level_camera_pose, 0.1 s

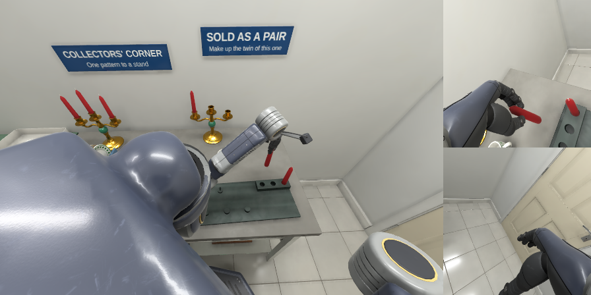R 493 472 -151, 0 100 0, 82 0 57, 96, tips 15 -12 123, 21 106 124, 4 106 125, -13 107 122, -28 104 102. L 202 479 448, -1 100 0, -47 0 -88, 10, tips 15 -35 124, 24 -61 125, 7 -59 125, -9 -41 58, -21 -41 52. Base. Head 55 46. Camera 664, 0 72 69, 100 0 0
R623618212500600500582500557096t500500500i500500500m500500500r500500500l500500500 L551620362499600500453500412010t500500500i500500500m500500500r500500500l500500500 B500500500 E500500

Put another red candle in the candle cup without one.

L545615373499600500452500412000t502489497i499506499m499504499r500499498l500499498
